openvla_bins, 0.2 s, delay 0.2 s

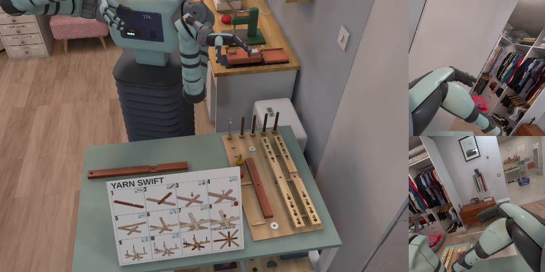R -246 -378 1196, 90 41 17, -17 68 -72, 81, tips 13 -10 103, 18 89 104, 3 90 105. L 88 -242 1128, 28 83 -49, -96 28 -8, 81, tips 13 10 103, 18 -89 104, 3 -89 105. Base. Camera 1185, -1 -70 -72

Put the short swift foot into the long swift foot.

128 128 128 128 128 128 255 128 128 128 128 128 128 128 128 128 129 127 128 128 128 128 255 128 128 128 128 128 128 128 128 128 119 140 106
